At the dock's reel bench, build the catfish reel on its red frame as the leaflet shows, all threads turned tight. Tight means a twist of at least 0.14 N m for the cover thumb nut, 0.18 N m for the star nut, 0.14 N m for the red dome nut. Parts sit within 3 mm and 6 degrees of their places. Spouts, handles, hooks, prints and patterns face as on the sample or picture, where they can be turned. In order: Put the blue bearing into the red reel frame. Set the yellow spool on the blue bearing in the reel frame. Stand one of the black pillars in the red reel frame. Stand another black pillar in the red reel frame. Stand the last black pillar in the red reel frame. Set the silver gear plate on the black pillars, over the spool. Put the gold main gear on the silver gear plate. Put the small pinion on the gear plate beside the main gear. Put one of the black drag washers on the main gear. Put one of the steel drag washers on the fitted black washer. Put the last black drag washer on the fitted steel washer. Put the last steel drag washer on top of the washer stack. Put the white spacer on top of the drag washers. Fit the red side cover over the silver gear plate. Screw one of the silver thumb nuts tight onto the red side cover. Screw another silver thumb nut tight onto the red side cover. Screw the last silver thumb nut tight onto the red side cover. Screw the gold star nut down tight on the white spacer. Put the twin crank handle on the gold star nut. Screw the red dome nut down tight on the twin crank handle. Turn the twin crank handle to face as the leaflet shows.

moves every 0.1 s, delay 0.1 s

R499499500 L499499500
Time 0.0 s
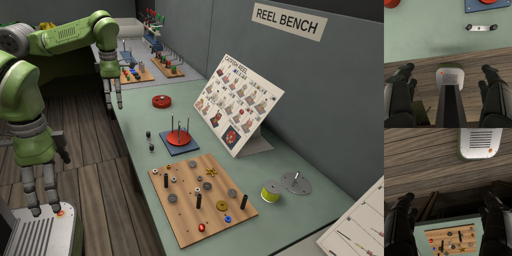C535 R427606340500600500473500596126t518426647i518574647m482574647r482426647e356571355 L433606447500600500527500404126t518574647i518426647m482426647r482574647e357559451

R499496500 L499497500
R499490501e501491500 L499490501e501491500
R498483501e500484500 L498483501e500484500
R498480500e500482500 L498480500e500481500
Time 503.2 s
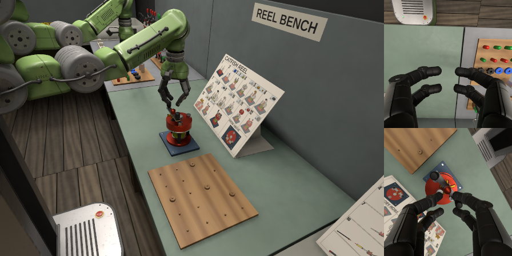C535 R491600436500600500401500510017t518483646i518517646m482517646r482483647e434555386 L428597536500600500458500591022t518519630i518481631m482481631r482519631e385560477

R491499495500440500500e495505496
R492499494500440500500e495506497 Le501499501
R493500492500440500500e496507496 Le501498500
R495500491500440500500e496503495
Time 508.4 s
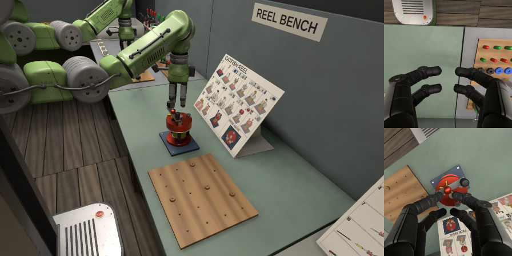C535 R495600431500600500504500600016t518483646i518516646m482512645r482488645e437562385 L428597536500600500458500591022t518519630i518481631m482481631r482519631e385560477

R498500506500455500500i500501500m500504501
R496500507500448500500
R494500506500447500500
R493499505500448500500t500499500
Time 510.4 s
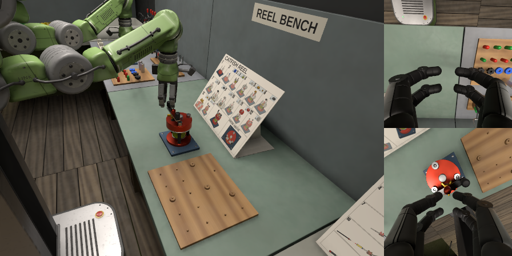C535 R486601431500600500495500400018t518482646i518517646m482517646r482483646e429554381 L428597536500600500458500591022t518519630i518481631m482481631r482519631e385559477

R499519499
R500506499
hold
R499500499
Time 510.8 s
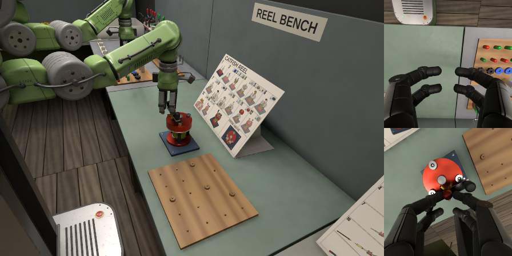C535 R486608431500600500495500400018t518482646i518517646m482517646r482483646e429558381 L428597536500600500458500591022t518519630i518481631m482481631r482519631e385559477

hold
R499499500500504500500
R500499501500513500500
R501499504500532500500
R502499506501549500500
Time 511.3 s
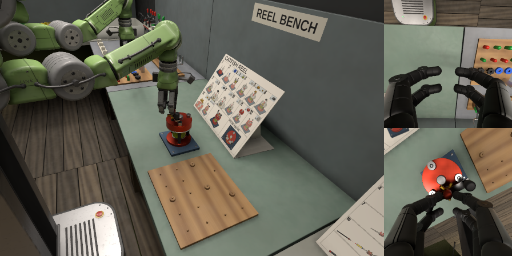C535 R486608432500600500486500401018t518482646i518517646m482517646r482483646e429559381 L428597536500600500458500591022t518519630i518481631m482481631r482519631e385560477

R504500507500558500500
R506500506500560500500
R507499504500560500500
R507499502500556500500
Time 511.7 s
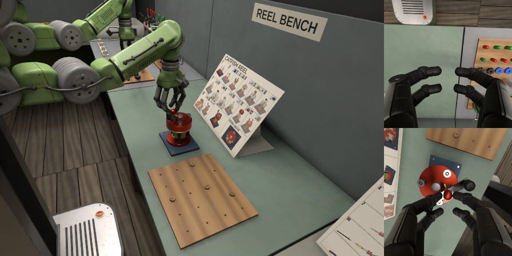C535 R488608435500600500419500441018t518482646i518517646m482517646r482483646e432563384 L428597536500600500458500591022t518519630i518481631m482481631r482519631e385560477

R505499500500535500500
Re503510502
R499499499500502499500e502507502
Re501505501
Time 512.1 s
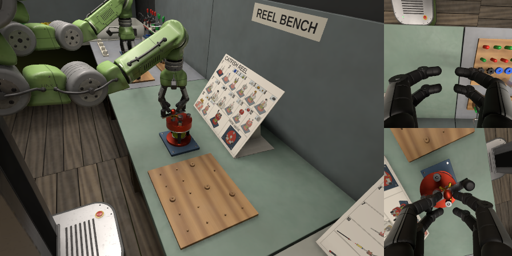C535 R490607436500600500400500491018t518482646i518517646m482517646r482483646e435566386 L428597536500600500458500591022t518519630i518481631m482481631r482519631e385560477

hold
Rt500502500i500498500m500499500r500502500
Rt500504500i500496500m500496500r500504500
R500500498500501500500t500504500
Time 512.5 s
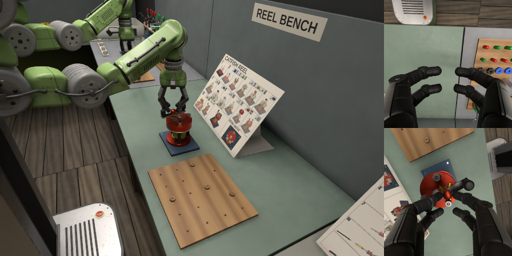C535 R490607436500600500400500491017t518483646i518516646m482517646r482483646e435567386 L428597536500600500458500591022t518519630i518481631m482481631r482519631e385560477

R500500498500503500500t500504499i500494498m500495499r500505498
R500500499500506500500t500513494i500480491m500482492r500518491
R502500499500516500500t500522488i500469482m500472484r500529483
R504499498501527500500t500520490i500472485m500478488r500522488e503499501
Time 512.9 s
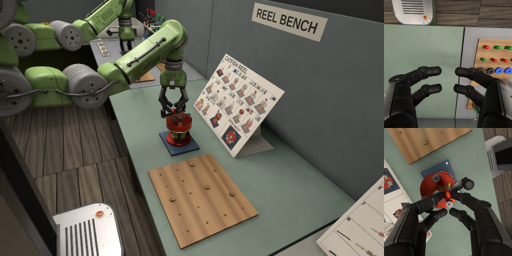C535 R490608436500600500400500499012t518485646i518514646m482506643r482494642e435567386 L428597536500600500458500591022t518519630i518481631m482481631r482519631e385560477

R504499498501532500500t500519491i500473486m500483491r500517491e504497501
R504499497500533500500t500518492i500474487m500484492r500516493e503497501
R504499497500533500500i500474488m500485492r500515493
R504499496500533500500t501517492i500475488m500485492
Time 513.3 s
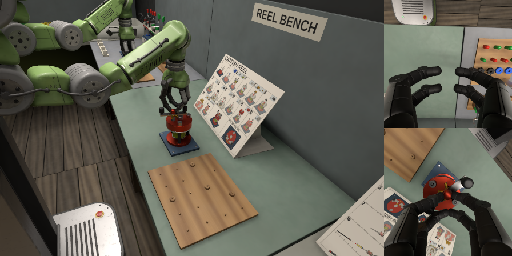C535 R492608435500600500410500544011t518486646i518514646m482506643r482495642e436567386 L428597536500600500458500591022t518519630i518481631m482481631r482519631e385560477

R503499495500533500500t501517493i500476489m500486493r500514493e504502500
R503499495500533500500t500516493i500477489m500487494r500512494e503499499
R502499495500533500500t500515493i500478490m500488494e503499499
R501499494500531500500t500515494i500479491m500488495r500510495e502500499
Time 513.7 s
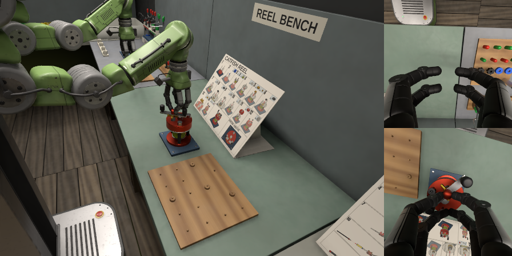C535 R494608434500600500442500581012t518486646i518514646m482506643r482496642e437568387 L428597536500600500458500591022t518519630i518481631m482481631r482519631e385559477

R500499495501520500500t500514494i500481492m500489495r500509496
Rm500489495r500507496
R499499498t500513495i500482493m500490496r500507497
Ri500483493m500491496r500506497
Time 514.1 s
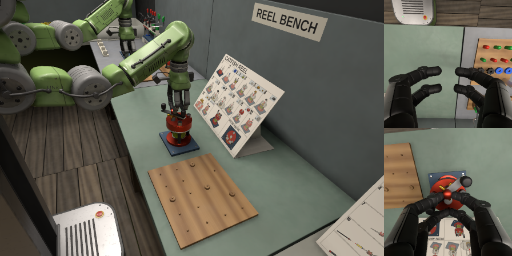C535 R495608433500600500463500593012t518485646i518514646m482507644r482496642e437568386 L428597536500600500458500591022t518519630i518481631m482481631r482519631e384559477

R499498499500499500500t500509496i500487495m500493497r500504498
R499492499500494500500t500503499i500496498m500498499r500502499
R498485500500490500500t500499500i500501500m500501500r500499500
R499481500500491500500
R499483499500495500500t500496501i500505501m500505501r500494501
